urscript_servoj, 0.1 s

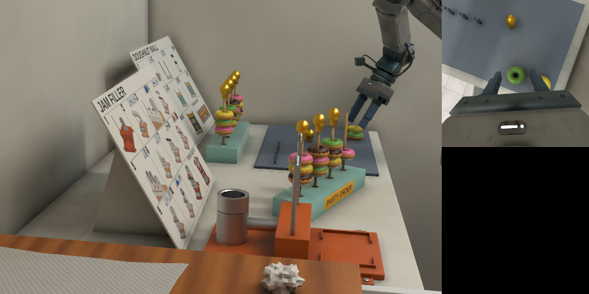R joints -4 50 -74 136 92 74 39, 361 -265 62, 49 9 -87, 19 -98 1, 62. Torso joints 520. Base. Camera 923 1522 485, -9 -96 -27, -100 9 2
servoj([-0.0679, 0.8774, -1.2985, 2.3705, 1.5991, 1.2945, 0.6838])
rq_move(112)
set_torso([0.520])
set_base([0.000, 0.000, 0.0000])

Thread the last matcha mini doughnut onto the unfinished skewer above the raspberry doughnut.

servoj([-0.0605, 0.8866, -1.2827, 2.3698, 1.6142, 1.2921, 0.6764])
set_base([0.000, 0.000, -0.0001])
